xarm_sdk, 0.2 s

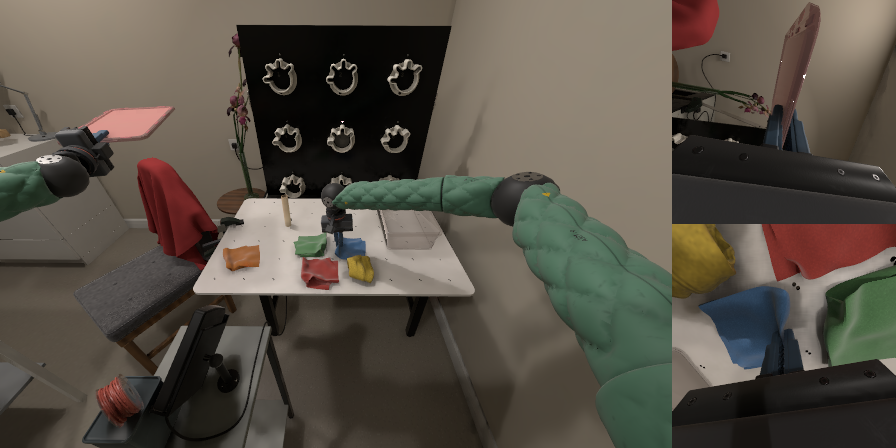R 854 19 30, 1 -9 -100, -2 100 -9, 4. L 806 668 437, 96 26 11, -11 -2 99, 6. Base. Head 2 36. Camera 151 10 644, 80 3 -60, 4 -100 0
right.set_servo_cartesian([853.6, 19.0, 30.0, -174.6, 0.3, -179.0])
right.set_gripper_position(28)
left.set_servo_cartesian([806.0, 667.9, 436.6, 83.6, 0.4, 105.0])
left.set_gripper_position(46)
base.move(0.0, 0.0, 0.0)
head.move(2.0, 36.1)

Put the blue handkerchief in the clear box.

right.set_servo_cartesian([851.2, 7.7, 63.3, -175.0, 0.2, -179.5])
right.set_gripper_position(0)
left.set_servo_cartesian([805.8, 667.9, 437.0, 83.4, 0.5, 105.0])
left.set_gripper_position(36)
head.move(1.9, 36.0)
